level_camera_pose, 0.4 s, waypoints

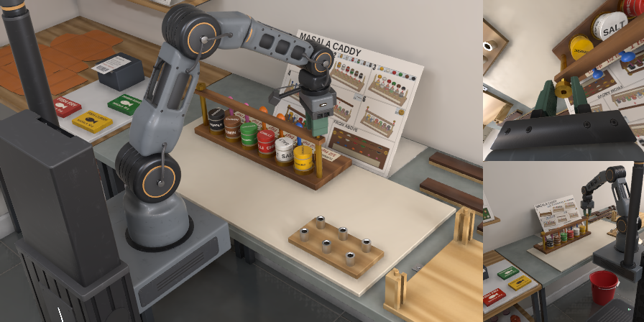R 103 913 1519, 0 100 1, -28 0 96, 27. Base. Camera 1096, -5 55 83, 100 9 0
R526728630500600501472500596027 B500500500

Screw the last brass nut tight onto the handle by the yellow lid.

R526731630501600501472499596000
